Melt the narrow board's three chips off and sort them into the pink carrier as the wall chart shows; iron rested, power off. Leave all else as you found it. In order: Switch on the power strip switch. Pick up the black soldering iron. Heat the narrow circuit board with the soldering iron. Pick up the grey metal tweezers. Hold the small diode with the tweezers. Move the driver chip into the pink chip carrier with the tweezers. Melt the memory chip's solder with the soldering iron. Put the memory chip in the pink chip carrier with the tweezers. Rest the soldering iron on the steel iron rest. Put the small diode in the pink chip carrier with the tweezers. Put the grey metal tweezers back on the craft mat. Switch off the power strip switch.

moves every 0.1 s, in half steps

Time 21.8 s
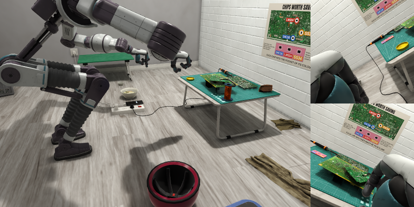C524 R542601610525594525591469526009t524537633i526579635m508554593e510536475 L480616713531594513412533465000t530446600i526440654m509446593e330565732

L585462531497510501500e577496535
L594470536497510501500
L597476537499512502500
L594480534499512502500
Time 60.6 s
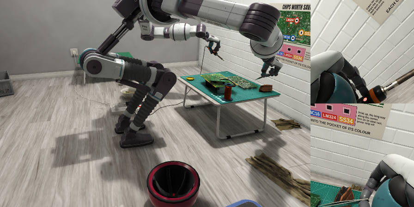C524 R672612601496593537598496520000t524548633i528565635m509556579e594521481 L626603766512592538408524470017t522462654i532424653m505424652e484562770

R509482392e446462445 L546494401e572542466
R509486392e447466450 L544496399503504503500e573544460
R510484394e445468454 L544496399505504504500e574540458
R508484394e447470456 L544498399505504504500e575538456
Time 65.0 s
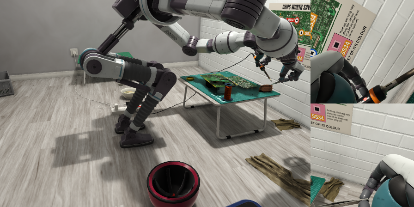C524 R675605557496593537598497520000t524548633i528565635m509556579e572509463 L678602648507587549402514489017t522462654i532424653m505424652e565579697

hold
hold
hold
hold
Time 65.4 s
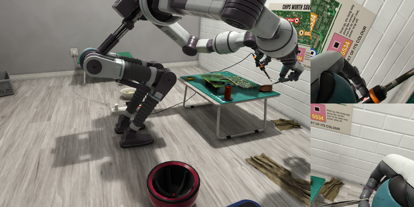C524 R675605557496593537598497520000t524548633i528565635m509556579e572509463 L678602648507587549402514489017t522462654i532424653m505424652e565579697

hold
hold
hold
hold
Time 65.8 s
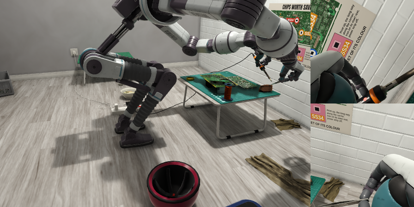C524 R675605557496593537598497520000t524548633i528565635m509556579e572509463 L678602648507587549402514489017t522462654i532424653m505424652e565579697

hold
hold
hold
hold
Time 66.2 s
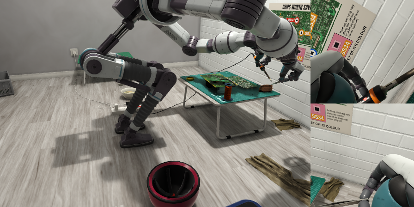C524 R675605557496593537598497520000t524548633i528565635m509556579e572509463 L678602648507587549402514489017t522462654i532424653m505424652e565579697

hold
hold
hold
hold
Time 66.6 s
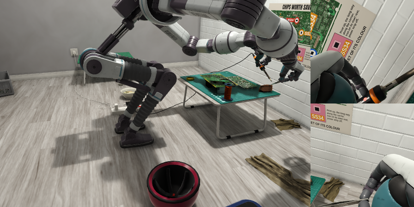C524 R675605557496593537598497520000t524548633i528565635m509556579e572509463 L678602648507587549402514489017t522462654i532424653m505424652e565579697

hold
hold
hold
hold
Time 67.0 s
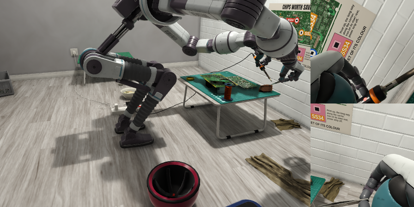C524 R675605557496593537598497520000t524548633i528565635m509556579e572509463 L678602648507587549402514489017t522462654i532424653m505424652e565579697

hold
hold
hold
hold
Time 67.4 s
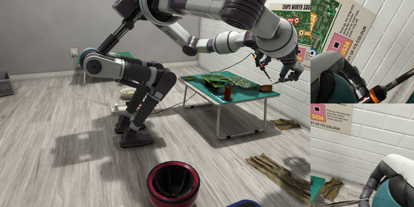C524 R675605557496593537598497520000t524548633i528565635m509556579e572509463 L678602648507587549402514489017t522462654i532424653m505424652e565579697

hold
hold
hold
hold
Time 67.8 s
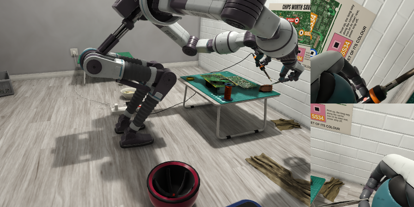C524 R675605557496593537598497520000t524548633i528565635m509556579e572509463 L678602648507587549402514489017t522462654i532424653m505424652e565579697

hold
hold
hold
hold
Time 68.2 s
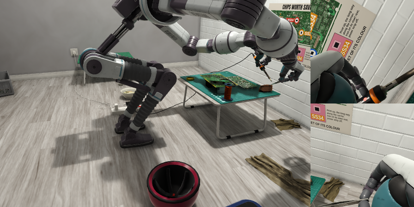C524 R675605557496593537598497520000t524548633i528565635m509556579e572509463 L678602648507587549402514489017t522462654i532424653m505424652e565579697

hold
hold
hold
hold
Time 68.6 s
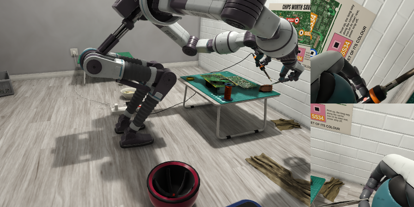C524 R675605557496593537598497520000t524548633i528565635m509556579e572509463 L678602648507587549402514489017t522462654i532424653m505424652e565579697

hold
hold
hold
hold
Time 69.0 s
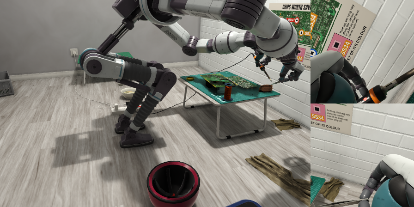C524 R675605557496593537598497520000t524548633i528565635m509556579e572509463 L678602648507587549402514489017t522462654i532424653m505424652e565579697

hold
hold
hold
hold
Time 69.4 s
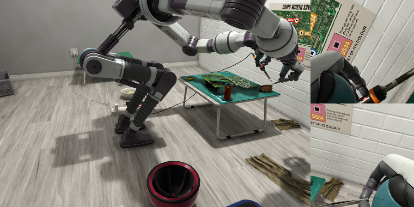C524 R675605557496593537598497520000t524548633i528565635m509556579e572509463 L678602648507587549402514489017t522462654i532424653m505424652e565579697

hold
hold
hold
hold
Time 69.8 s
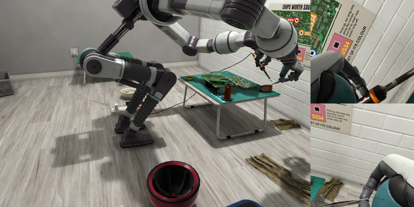C524 R675605557496593537598497520000t524548633i528565635m509556579e572509463 L678602648507587549402514489017t522462654i532424653m505424652e565579697

hold
hold
hold
hold
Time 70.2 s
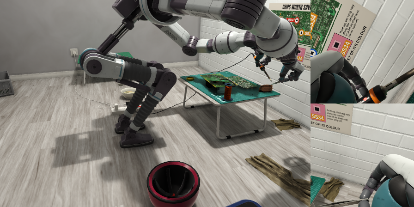C524 R675605557496593537598497520000t524548633i528565635m509556579e572509463 L678602648507587549402514489017t522462654i532424653m505424652e565579697

hold
hold
hold
hold
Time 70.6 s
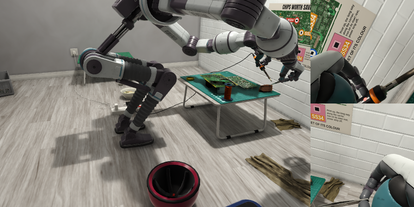C524 R675605557496593537598497520000t524548633i528565635m509556579e572509463 L678602648507587549402514489017t522462654i532424653m505424652e565579697

hold
hold
hold
hold
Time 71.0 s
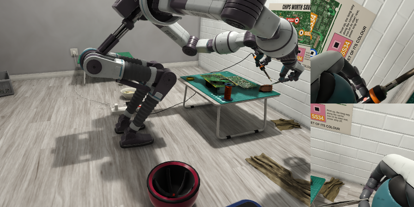C524 R675605557496593537598497520000t524548633i528565635m509556579e572509463 L678602648507587549402514489017t522462654i532424653m505424652e565579697

hold
hold
hold
hold
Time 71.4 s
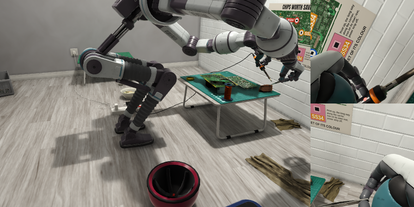C524 R675605557496593537598497520000t524548633i528565635m509556579e572509463 L678602648507587549402514489017t522462654i532424653m505424652e565579697

hold
hold
hold
hold
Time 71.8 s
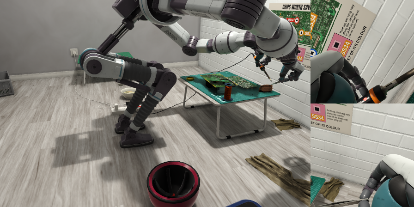C524 R675605557496593537598497520000t524548633i528565635m509556579e572509463 L678602648507587549402514489017t522462654i532424653m505424652e565579697

hold
hold
hold
hold
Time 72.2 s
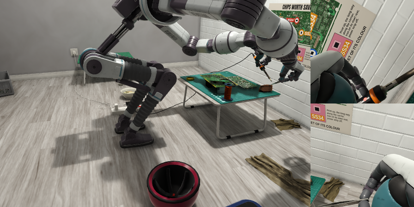C524 R675605557496593537598497520000t524548633i528565635m509556579e572509463 L678602648507587549402514489017t522462654i532424653m505424652e565579697

hold
hold
hold
hold
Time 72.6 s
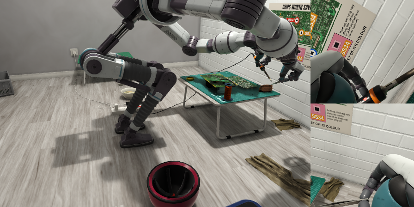C524 R675605557496593537598497520000t524548633i528565635m509556579e572509463 L678602648507587549402514489017t522462654i532424653m505424652e565579697

hold
hold
hold
hold
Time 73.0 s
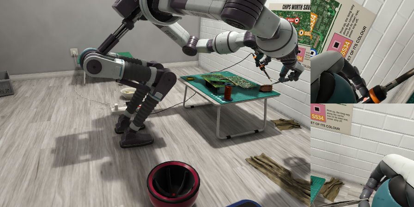C524 R675605557496593537598497520000t524548633i528565635m509556579e572509463 L678602648507587549402514489017t522462654i532424653m505424652e565579697

hold
hold
hold
hold
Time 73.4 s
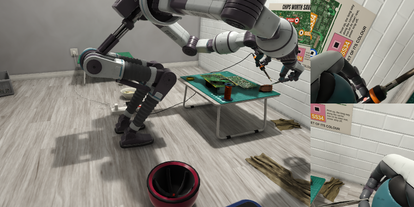C524 R675605557496593537598497520000t524548633i528565635m509556579e572509463 L678602648507587549402514489017t522462654i532424653m505424652e565579697

hold
hold
hold
hold
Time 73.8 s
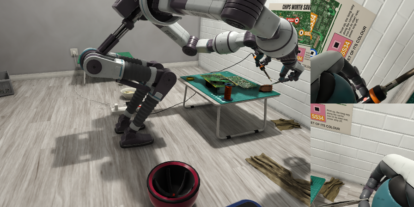C524 R675605557496593537598497520000t524548633i528565635m509556579e572509463 L678602648507587549402514489017t522462654i532424653m505424652e565579697

hold
hold
hold
hold
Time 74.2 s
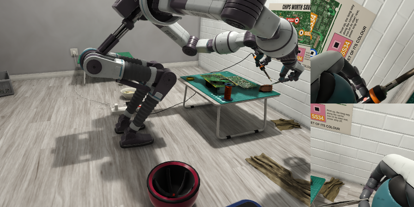C524 R675605557496593537598497520000t524548633i528565635m509556579e572509463 L678602648507587549402514489017t522462654i532424653m505424652e565579697

hold
hold
hold
hold
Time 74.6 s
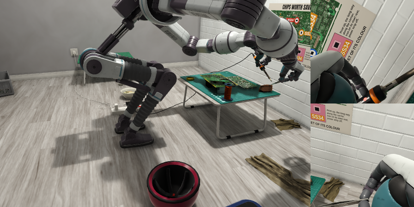C524 R675605557496593537598497520000t524548633i528565635m509556579e572509463 L678602648507587549402514489017t522462654i532424653m505424652e565579697

hold
hold
hold
hold
